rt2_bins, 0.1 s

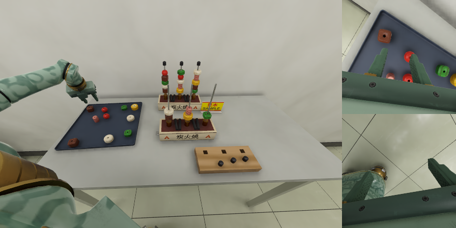R 368 -434 598, 0 0 -100, 0 -100 0, 110. L 421 701 904, 23 31 -92, 79 -61 0, 45. Base. Head 30 42. Camera 183 42 1277, 64 37 -67, 50 -87 0

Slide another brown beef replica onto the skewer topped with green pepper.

0 128 128 128 128 128 128 0 127 141 126 127 128 130 151 128 128 128 128 128
